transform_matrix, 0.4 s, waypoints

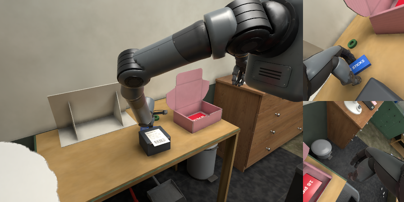R 448 -244 236, -4 34 -94, 10 -94 -34, 26, tips 16 26 124, 25 68 125, 6 68 125, -13 41 66. L 567 240 25, 1 0 -100, -91 41 -1, 54, tips 16 -11 123, 27 -81 125, 6 -81 125, -13 -40 67. Base. Camera -235 615 592, 82 -40 -41, -45 -89 -3
right matrix: 0.994 0.103 -0.044 0.448 0.112 -0.935 0.336 -0.244 -0.006 -0.339 -0.941 0.236; gripper: 0.026; thumb: 0.016 0.026 0.124; index: 0.025 0.068 0.125; middle: 0.006 0.068 0.125; ring: -0.013 0.041 0.066
left matrix: -0.412 -0.911 0.014 0.567 -0.911 0.412 -0.001 0.240 -0.005 -0.013 -1.000 0.025; gripper: 0.054; thumb: 0.016 -0.011 0.123; index: 0.027 -0.081 0.125; middle: 0.006 -0.081 0.125; ring: -0.013 -0.040 0.067
base: 0.000 0.000 0.000

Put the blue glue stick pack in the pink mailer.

right matrix: 0.994 0.103 -0.044 0.448 0.112 -0.935 0.336 -0.244 -0.007 -0.339 -0.941 0.236; gripper: 0.025; thumb: 0.016 0.026 0.123; index: 0.026 0.067 0.125
left matrix: -0.412 -0.911 0.016 0.568 -0.911 0.412 -0.001 0.240 -0.005 -0.015 -1.000 0.025; gripper: 0.023; thumb: 0.016 -0.019 0.124; index: 0.026 -0.071 0.125; middle: 0.006 -0.070 0.125; ring: -0.013 -0.041 0.067
